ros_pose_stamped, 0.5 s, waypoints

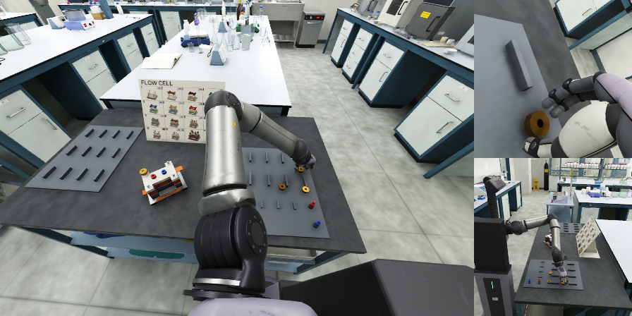R -196 -539 32, 0 1 -100, -87 -50 0, 35, tips 13 16 105, 20 63 105, 5 63 105, -8 34 55. Base. Head -86 49. Camera 55 -81 605, 5 -66 -75, -100 -7 0
pose: {position: {x: -0.1964, y: -0.5393, z: 0.0325}, orientation: {x: -0.865, y: 0.501, z: 0.003, w: 0.003}}
gripper: {position: 0.0348}
thumb: {thumb_x: 0.0128, thumb_y: 0.0156, thumb_z: 0.1047}
index: {index_x: 0.0201, index_y: 0.0632, index_z: 0.1054}
middle: {middle_x: 0.0049, middle_y: 0.0629, middle_z: 0.1053}
ring: {ring_x: -0.0082, ring_y: 0.0338, ring_z: 0.0553}
base: {forward: 0.0000, left: 0.0000, turn_left: 0.000}
head: {pan: -1.499, tilt: 0.852}

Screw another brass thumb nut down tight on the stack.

pose: {position: {x: -0.1964, y: -0.5397, z: 0.0241}, orientation: {x: -0.863, y: 0.505, z: 0.003, w: 0.002}}
gripper: {position: 0.0285}
thumb: {thumb_x: 0.0128, thumb_y: 0.0226, thumb_z: 0.1047}
index: {index_x: 0.0201, index_y: 0.0582, index_z: 0.1054}
middle: {middle_x: 0.0049, middle_y: 0.0579, middle_z: 0.1053}
ring: {ring_x: -0.0082, ring_y: 0.0339, ring_z: 0.0554}
base: {forward: 0.0000, left: 0.0001, turn_left: 0.000}
head: {pan: -1.498, tilt: 0.851}
